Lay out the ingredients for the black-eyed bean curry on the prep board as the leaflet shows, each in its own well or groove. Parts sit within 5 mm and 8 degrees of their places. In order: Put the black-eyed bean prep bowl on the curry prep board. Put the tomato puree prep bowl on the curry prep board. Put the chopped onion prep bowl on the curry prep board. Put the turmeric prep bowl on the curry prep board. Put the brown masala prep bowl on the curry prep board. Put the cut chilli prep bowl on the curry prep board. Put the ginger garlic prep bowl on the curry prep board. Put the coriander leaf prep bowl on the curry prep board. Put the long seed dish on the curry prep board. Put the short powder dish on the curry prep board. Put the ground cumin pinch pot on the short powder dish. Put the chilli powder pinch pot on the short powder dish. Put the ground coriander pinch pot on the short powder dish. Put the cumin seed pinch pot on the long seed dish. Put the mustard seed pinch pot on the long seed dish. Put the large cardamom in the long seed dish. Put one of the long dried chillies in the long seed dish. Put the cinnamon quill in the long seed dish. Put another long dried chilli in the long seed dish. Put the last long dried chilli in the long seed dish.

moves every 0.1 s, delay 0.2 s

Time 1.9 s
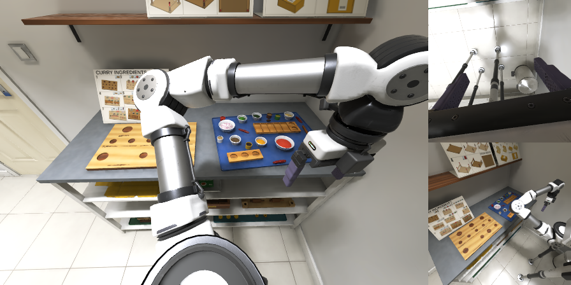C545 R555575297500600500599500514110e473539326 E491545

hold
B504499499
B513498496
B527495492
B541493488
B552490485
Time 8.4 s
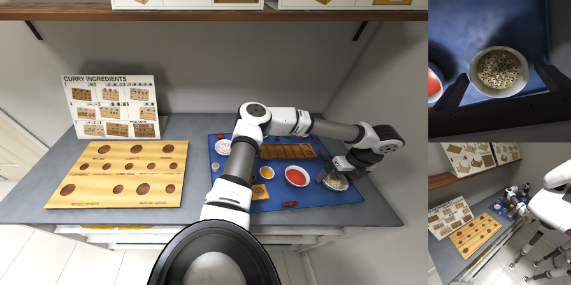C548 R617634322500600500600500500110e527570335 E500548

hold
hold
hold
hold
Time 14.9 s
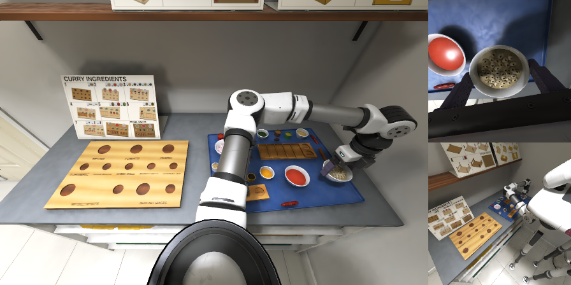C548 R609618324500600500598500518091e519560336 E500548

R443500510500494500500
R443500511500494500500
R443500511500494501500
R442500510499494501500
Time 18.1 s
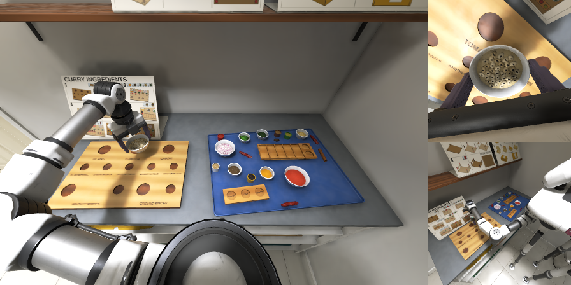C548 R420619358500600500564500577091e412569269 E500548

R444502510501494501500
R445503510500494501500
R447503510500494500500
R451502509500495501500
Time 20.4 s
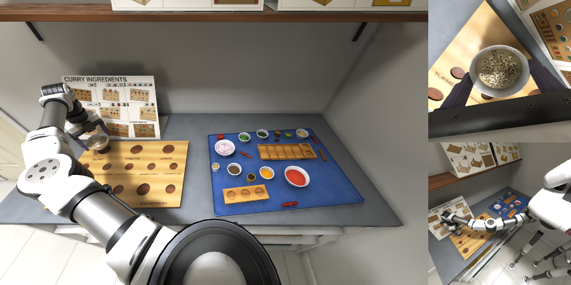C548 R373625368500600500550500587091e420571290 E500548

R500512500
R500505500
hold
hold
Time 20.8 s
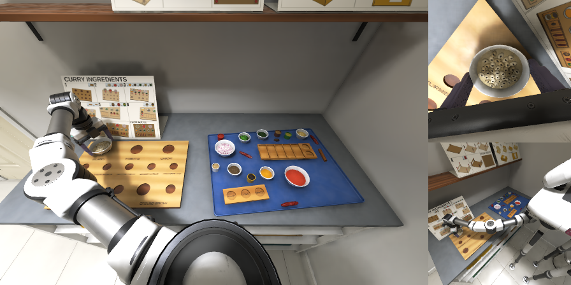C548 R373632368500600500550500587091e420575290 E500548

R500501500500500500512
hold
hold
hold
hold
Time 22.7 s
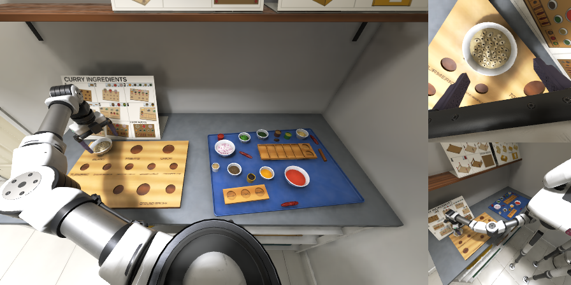C548 R383624366499600500552500585108e417571283 E500548

R556500490500504499500
R556500490500504499500e496503485
R556500490500504499500e497504488
R556500490500504499500e498503492
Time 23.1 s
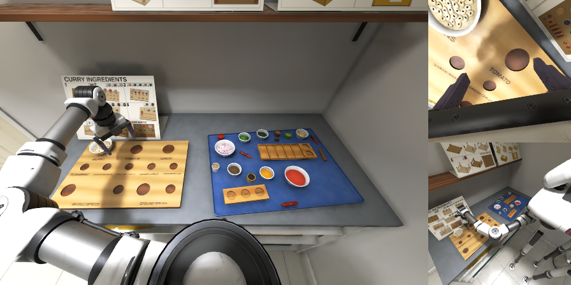C548 R405623361499600501557500582108e413570271 E500548

R556499490500505499500e499500496
R557500491499505499500e500500500
R556500491499504499500e501501505
R556500491500504499500
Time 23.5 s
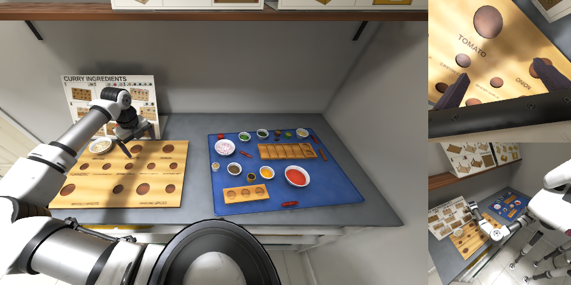C548 R429622356499600501562500578108e412571267 E500548

R556500490500504499500
R557500490500504500500
R556500490500504500500
R556500491500504499500
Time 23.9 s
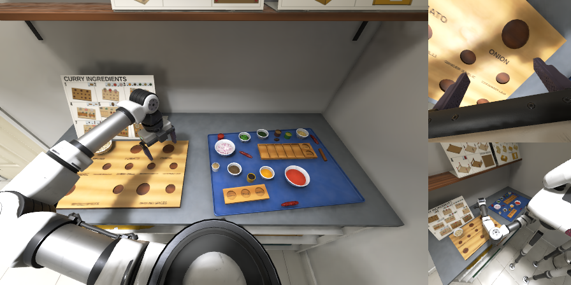C548 R452623352499600501566500575108e413571270 E500548

R556500490499504499500
R556500490499505499500
R556500490500505500500
R556500491500504500500
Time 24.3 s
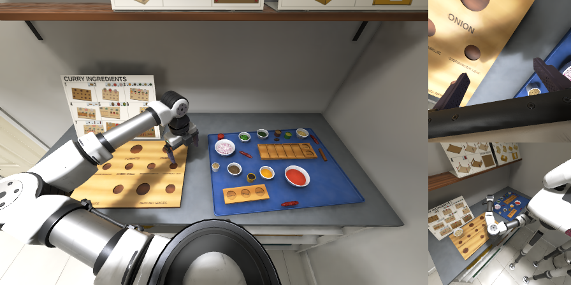C548 R475623347499600500571500571108e415569278 E500548

R556500490500504499500
R556500490500504499500
R556501490500504499500
R556501490500504500500
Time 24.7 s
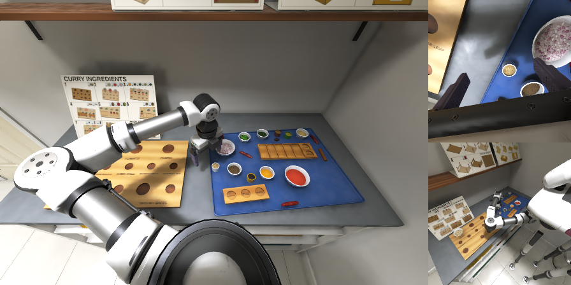C548 R498623343500600500575500566108e421567292 E500548

R556502490500504500500e532501541
R556501490500504499500
R556502490500504499500
R556502490500504500500
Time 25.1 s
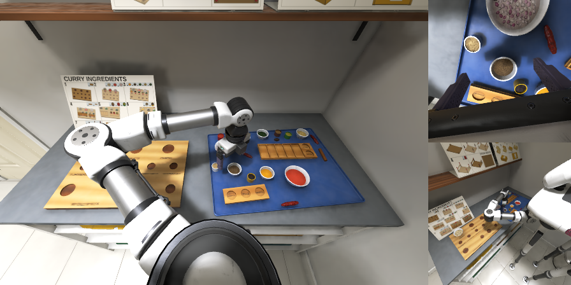C548 R521623339499600500579500562108e433566309 E500548

R556502490500505500500
R556502490500505499500
R555503489500504499500
R555503489500504500500
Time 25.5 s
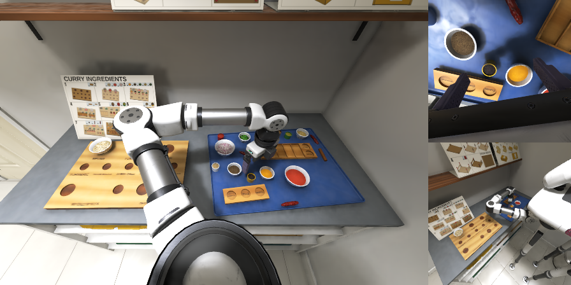C548 R544624334499600500582500557108e452565324 E500548

R555503490500504500500
R553503490500504499500
R549503491500504499500
R538502493
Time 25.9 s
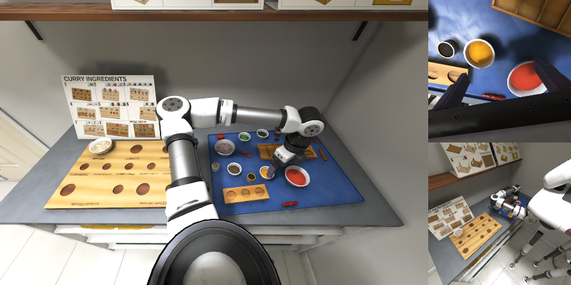C548 R567625330499600500585501552108e474565335 E500548

R525502495500502500500
R512501497
R504500499
hold
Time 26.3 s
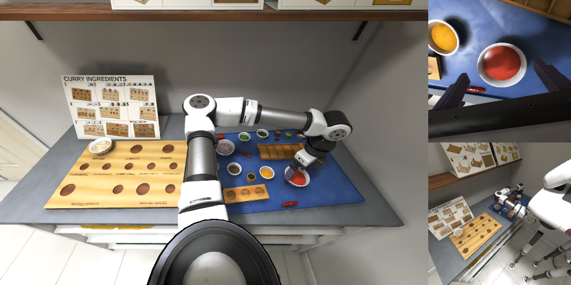C548 R581626327499600500587501549108e491565338 E500548

hold
R500508500500500499500
R501517499
R500521499
R500518499501500500500
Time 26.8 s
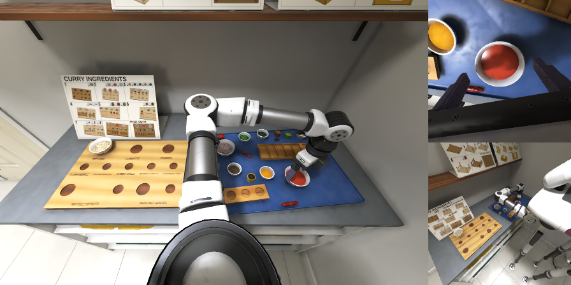C548 R582627327500600500587500549108e492566338 E500548

R500511500
R500504500
hold
R500499500500500500476
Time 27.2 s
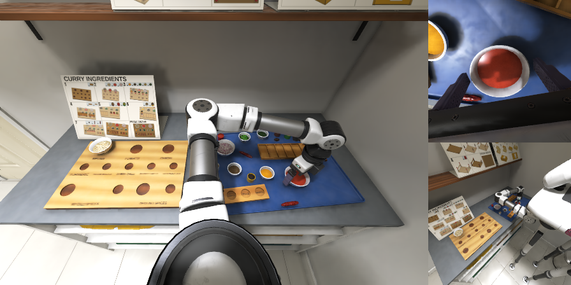C548 R582634327500600501587499549108e492569339 E500548

hold
R500500500
hold
hold
hold
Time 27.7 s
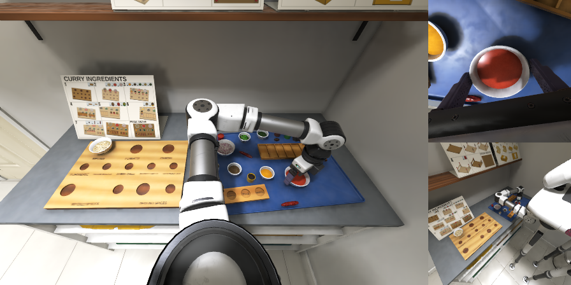C548 R582634327500600501587499549090e492569339 E500548

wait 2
R500490500500500500490
R500479500e499493499
R497465501e495486498
R490458502e488483497
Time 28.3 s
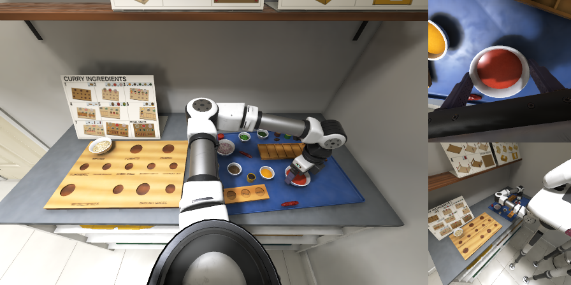C548 R582632326500600501587499549090e492568338 E500548

R475463507e473485495
R459477511e457490491
R449490513
R446496514
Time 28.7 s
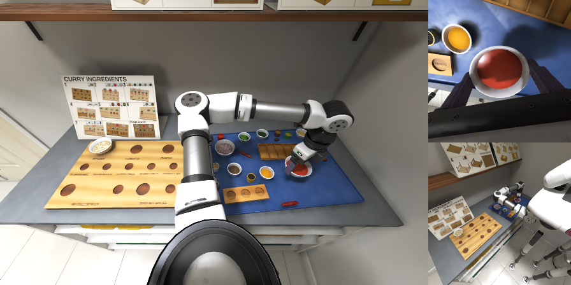C548 R575618329501600501587499549090e486563337 E500548

R446499514499499500500
R446500514
R446500514
R445499514
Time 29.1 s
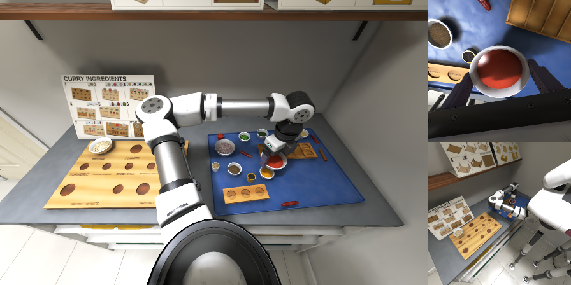C548 R553616334501600500587499549090e464562331 E500548

R445499514
R446500513
R446500513
R446500513
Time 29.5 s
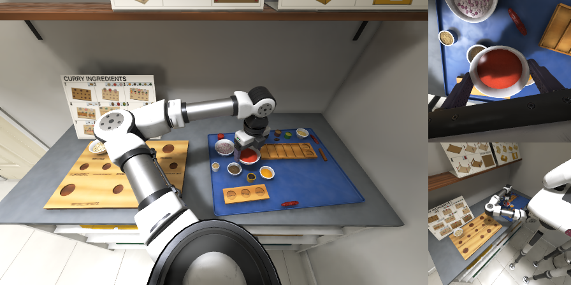C548 R530616340501600500587499549090e444564319 E500548

R445499514e470508466
R445499514e474508467
R445500513e476508467
R446500513
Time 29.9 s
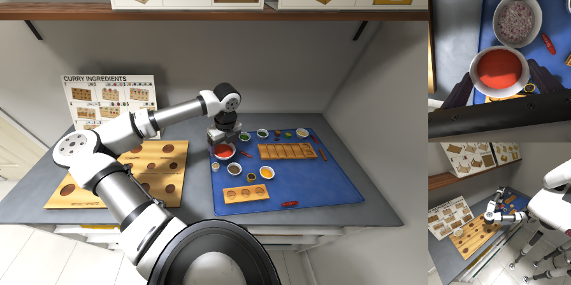C548 R508616346501600500587499549090e430567304 E500548

R446500513
R446501514
R446501514
R446501513
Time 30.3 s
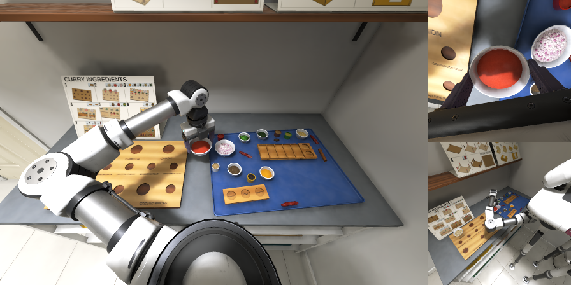C548 R485616352501600500587499549090e421571291 E500548

R446501513
R446501513
R446501513500499501500
R446502513
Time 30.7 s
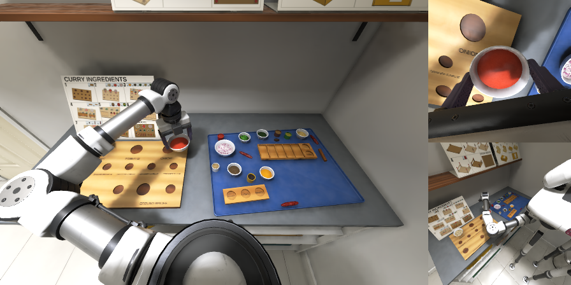C548 R463617358501600500587499549090e416572282 E500548

R446502513
R446503513
R446503513
R447503513e501504503
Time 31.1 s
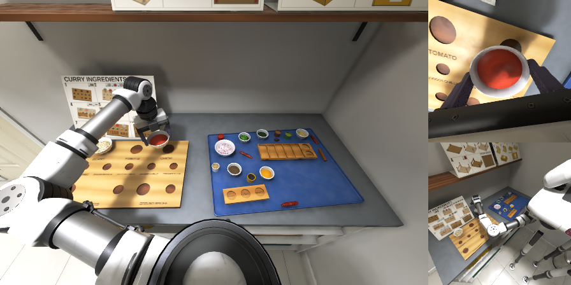C548 R440618364500600500587500550090e415572278 E500548

R449503513
R454503512
R465502509
R476500507
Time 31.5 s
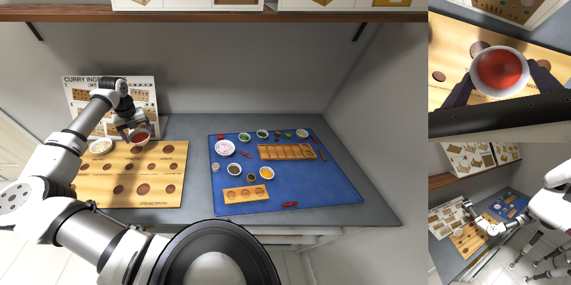C548 R418620369501600500587499550090e415574279 E500548

R488499504
hold
hold
hold
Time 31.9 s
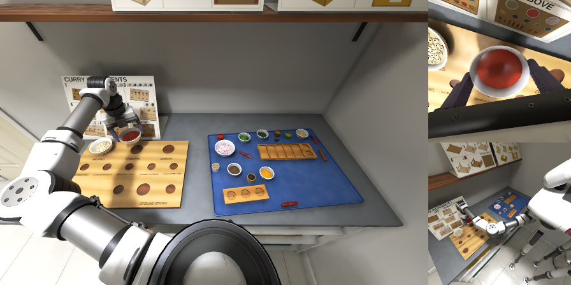C548 R409620372500600501587500550090e416573282 E500548

hold
B495500497
B489499494
B487499494
R500498499
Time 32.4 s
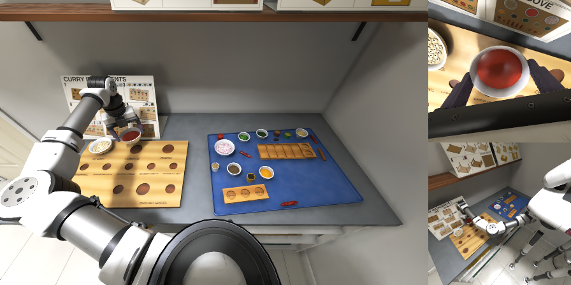C548 R410620371500600500587500550090e416573281 E500548

hold
hold
hold
hold
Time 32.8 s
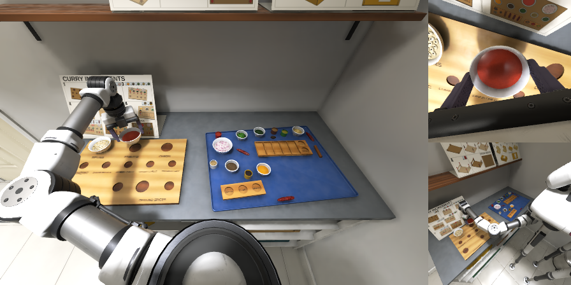C548 R410620372500600501587500550090e416573281 E500548

hold
hold
hold
hold
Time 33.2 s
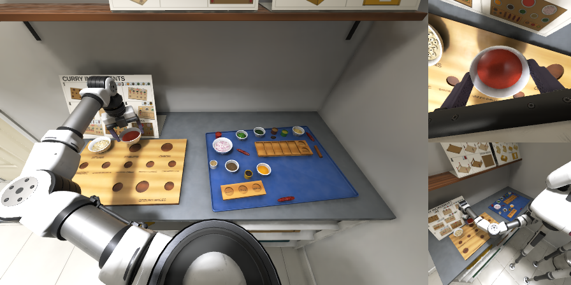C548 R410620372500600501587500550090e416573282 E500548

R497507497
R494516494
R495524495
R498526498
R500522500
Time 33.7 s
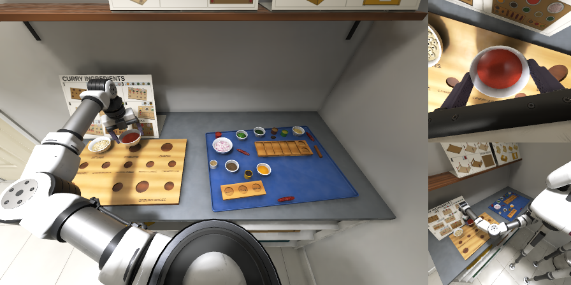C548 R408623371500600501587500550090e416575280 E500548

R500514500
R500506500
hold
R500500500
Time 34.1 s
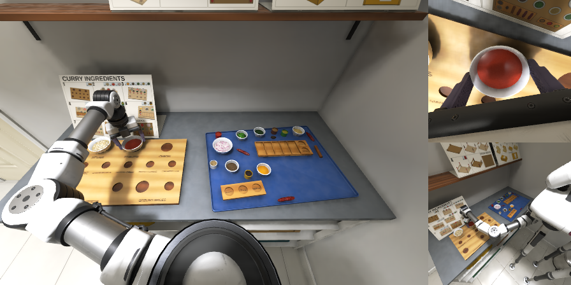C548 R408632370500600501587500550090e416579280 E500548

hold
R500501500500500500513
hold
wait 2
R500500500
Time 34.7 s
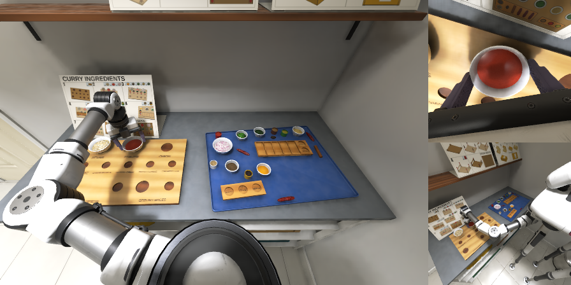C548 R408633370500600501587500550091e415579280 E500548

hold
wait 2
R502491500500500500505
R506481500500501500500
R519476500500502500500
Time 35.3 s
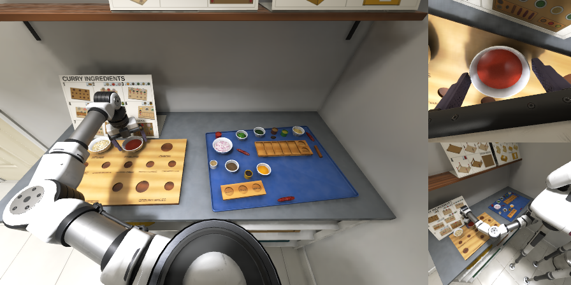C548 R408633370500600501587500550103e415579280 E500548

R533480500500503499500
R545487500500504500500
R552495500500505500500
R555499500500506500500
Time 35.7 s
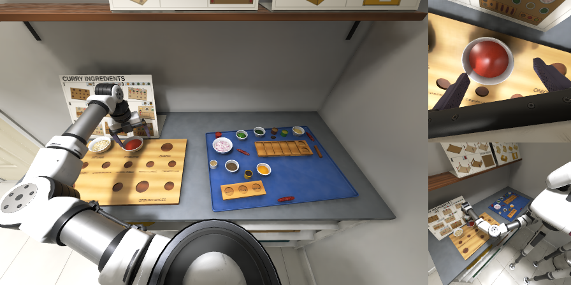C548 R415625370500600501588499548108e415575280 E500548

R555500500499506499500e503505509
R554500500499505499500
R555501500500505500500
R555500499500505500500
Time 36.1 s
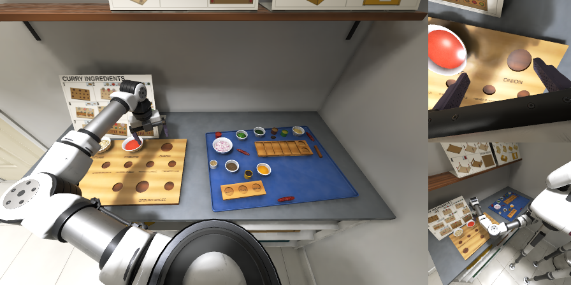C548 R437623370500600501591500541108e416575282 E500548

R555500499500506500500
R554500500500506499500
R555501500500505499500
R555502500500505500500
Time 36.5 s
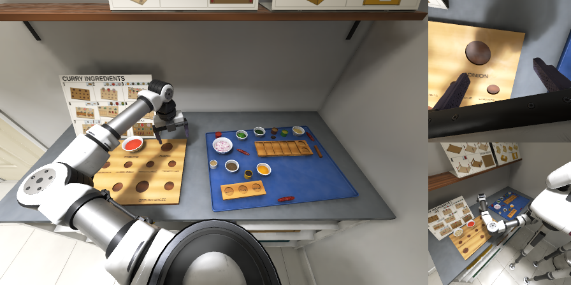C548 R460623369500600501594500534108e419575289 E500548

R555503500500505500500
R554504500500505500500e519504529
R554504500500505500500
R552505499500505499500
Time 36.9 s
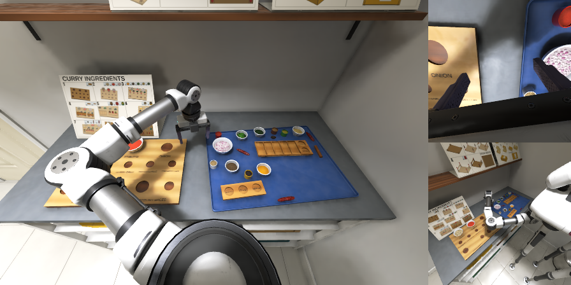C548 R483624369500600501596500527108e425575299 E500548

R547505499500505499500
R536504499500504500500
R525503500500503500500
R512501500
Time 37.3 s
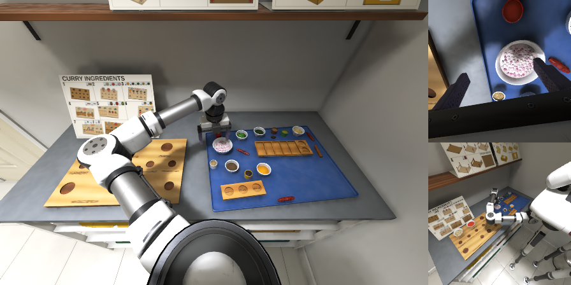C548 R504626368500600500598500520108e434576311 E500548

R504500500
hold
hold
R501509500
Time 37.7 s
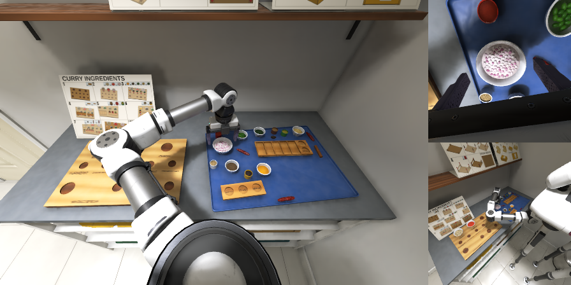C548 R511627368500600500599500517108e438576314 E500548

R502517500499500500500
R502521500
R501518500
R500511500
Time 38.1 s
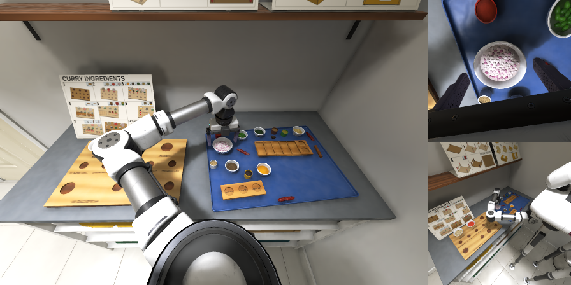C548 R511630368500600500599500517108e438578315 E500548

hold
hold
R500500500500500500476
hold
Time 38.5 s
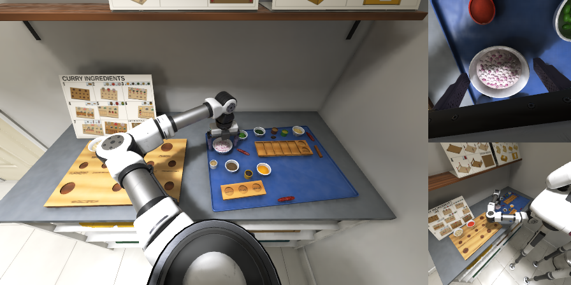C548 R512635368500600499599500517108e439580315 E500548

hold
hold
hold
hold
hold
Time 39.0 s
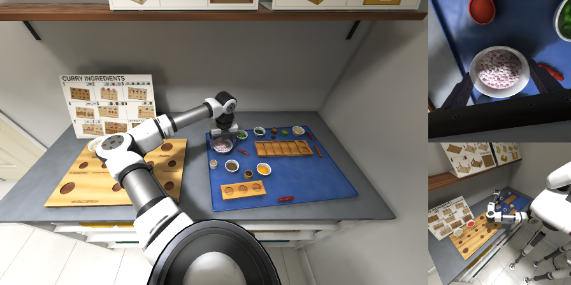C548 R512635368500600499599500517088e439580315 E500548

R500500500500500500493
R500500500500500500504
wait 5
R500489500
R499477500
R495463500
R487456500e495482495
R470464501500499500500
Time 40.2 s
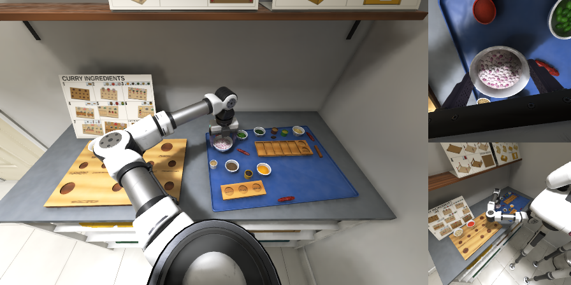C548 R511629368500600499599500517088e439577315 E500548

R454480501500497500500
R444492502500497500500
R442497502500497500500
R441500502
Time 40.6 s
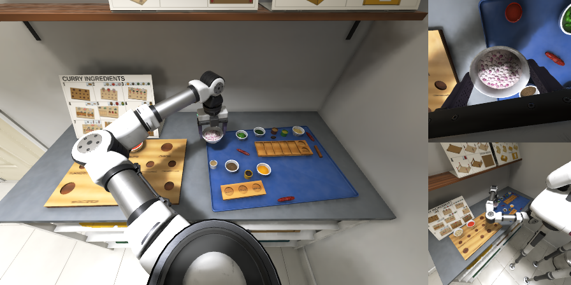C548 R497617369500600500598500520088e433572309 E500548

R441501501500497500500
R441502501499497500500
R441503502500497500500
R444505502500498500500
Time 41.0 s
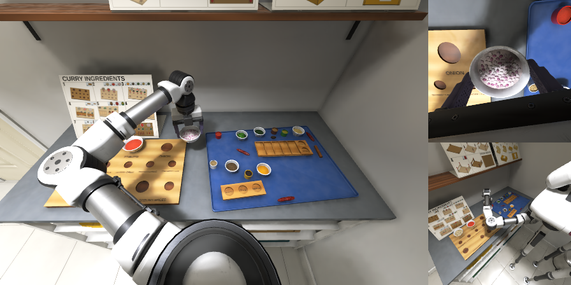C548 R473617370501600500597499523088e424572297 E500548

R449507501500498501500e491508483
R460506501500498501500e495506489
R473505501
R486502500500499500500
